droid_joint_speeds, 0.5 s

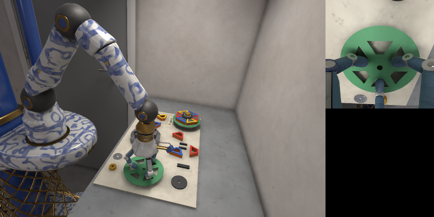R joints 4 30 0 113 0 37 112, 484 -28 22, 0 0 -100, -42 -91 0, 49, tips 0 -33 135, 29 16 134, -28 16 134. Torso joints 525. Base. Camera 624 -524 561, -15 87 -47, 97 21 8

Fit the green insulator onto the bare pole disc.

[-0.21, -0.33, 0.03, 0.00, 0.00, 0.33, 0.17, 0.76, 0.000, 0.006, -0.002, -0.008, -0.004, -0.004, 0.007, -0.005, -0.004, 0.000, 0.000, 0.000, 0.000]
